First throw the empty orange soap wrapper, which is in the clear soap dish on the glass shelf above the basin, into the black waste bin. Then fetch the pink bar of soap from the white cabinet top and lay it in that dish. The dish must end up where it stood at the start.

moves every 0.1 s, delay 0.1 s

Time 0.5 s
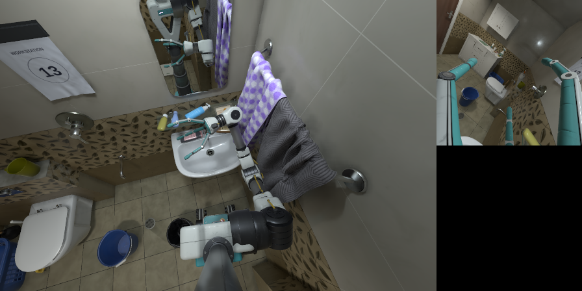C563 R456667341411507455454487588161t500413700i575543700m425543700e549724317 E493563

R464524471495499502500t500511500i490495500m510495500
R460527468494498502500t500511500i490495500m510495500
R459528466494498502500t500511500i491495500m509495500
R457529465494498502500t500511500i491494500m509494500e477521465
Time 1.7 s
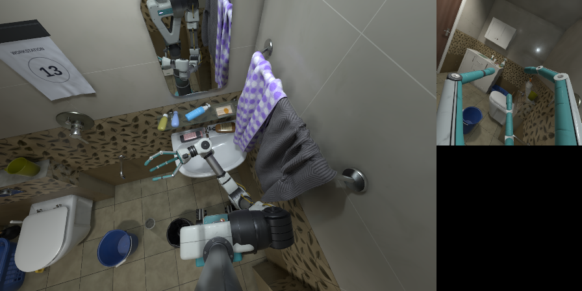C563 R420692313414492449449500586071t500459700i537521700m463521700e531742288 E493563

Rt500512500i489494500m511494500
Rt500506500i489494500m511494500
Rt500506500i495497500m505497500
Rt500502499m502499499
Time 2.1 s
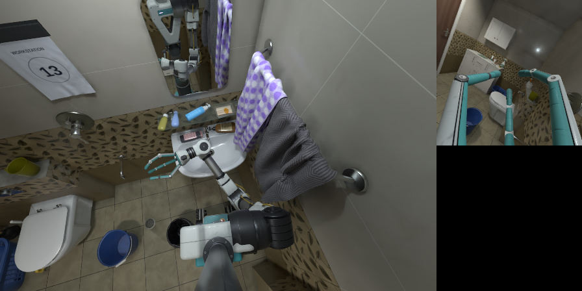C563 R420692312414492450450500586045t500470700i525514700m475514700e530742288 E493563

Rt500512497i488493496m512493496
Rt500502499i497498499m503499499
R499499498t500509498i488493497m511494497
R498499497t500495502i505503502m495503502
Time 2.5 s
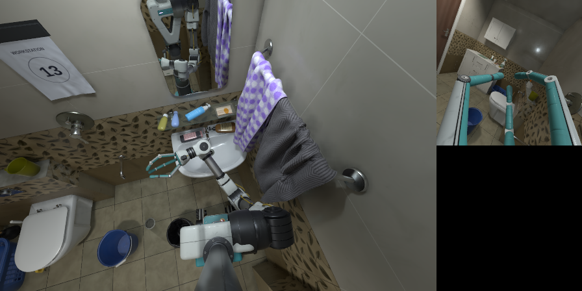C563 R420692312414492450450500586030t500477698i518510698m482511698e530742288 E493563

hold
hold
hold
hold
hold
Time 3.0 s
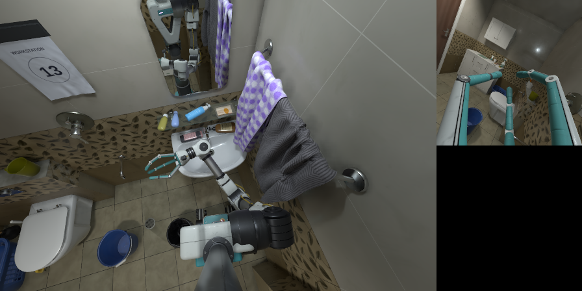C563 R419692312414492450450500586039t500474700i522513699m478513699e530742287 E493563

B495500496
B486499489
B477499481
B468499474
